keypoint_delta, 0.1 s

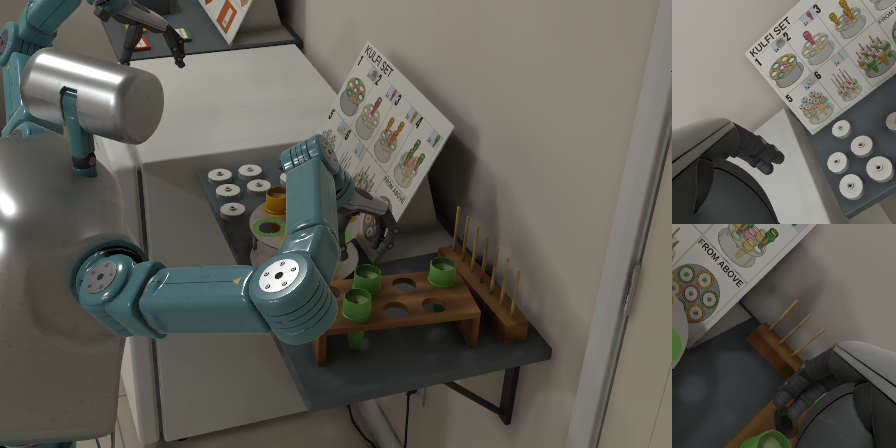R 70 912 1375, 0 100 1, 89 0 45, 48, tips 15 15 124, 22 78 125, 4 79 125. L -334 781 1800, 0 100 0, -88 0 -48, 96, tips 15 12 123, 21 -106 124, 4 -106 125. Base. Camera 1055, 2 53 85, 100 -3 0

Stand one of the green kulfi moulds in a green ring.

R511509485495500500506500498t500500500i500500500m500500500 L500500500500500500500500500 B500500500
